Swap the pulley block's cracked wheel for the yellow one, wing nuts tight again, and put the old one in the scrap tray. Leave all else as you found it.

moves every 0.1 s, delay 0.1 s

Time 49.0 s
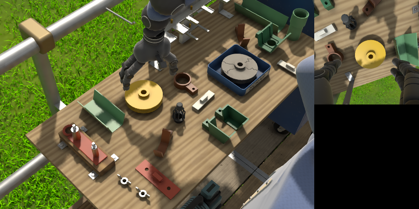C553 R490742463492599509407496464141t500418677i515581678m485581678e594619495

R496511499
R500503499500499501500
hold
hold
R499511498
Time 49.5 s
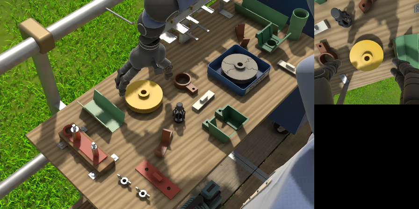C553 R488746462491599509408495462141t500418677i515581678m485581678e589622495

R499523498t500503500i500497500m500497500
R499527499t500507501i500497501m500497501e491516507
R499524499t500502500i500498500m500498500e492514506
R500521498t500505501i500497501m500497501e493514507
R500519499t500511502i500491502m500491502e494514507
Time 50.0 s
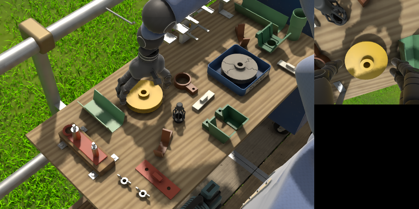C553 R488759462491599509408495462134t500422677i515578679m485578679e584629498

R500511499t500498499i500500499m500500499e498509505
Rt500502500i500498500m500498500
Rt500492498i500505498m500504498
Rt500501499i500499499m500499499
Rt500509499i500490499m500491499
Rt500513500m500489500
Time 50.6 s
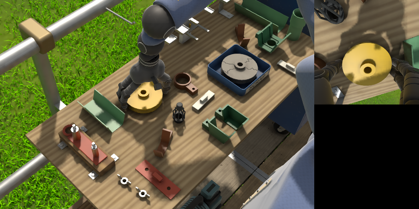C553 R488762462491599509408495462129t500423677i515575678m485575678e583631499

Rt500508500i500495500m500495500
Rt500509502i500495502m500493502
Rt500523502i500484502m500483502
R500497499t500533501i500475502m500474502
R500492499m500474502
